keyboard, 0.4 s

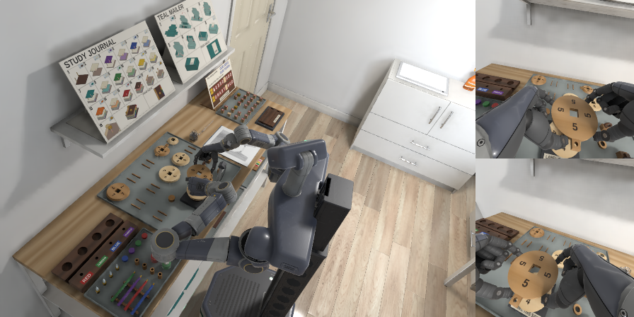R 17 1136 1054, -21 88 -42, -92 -3 40, 45, tips 14 5 124, 15 87 125, 6 44 69, -10 41 61, -22 40 55. L -1 1137 968, 0 72 70, 100 2 -3, 45, tips 14 -5 125, 14 -88 125, 6 -44 69, -10 -41 61, -22 -40 55. Base. Camera 1321, 11 70 70, 99 -15 0

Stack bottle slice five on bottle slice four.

R> d2 f9 s2 x15 L> d2 f9 s2 x15
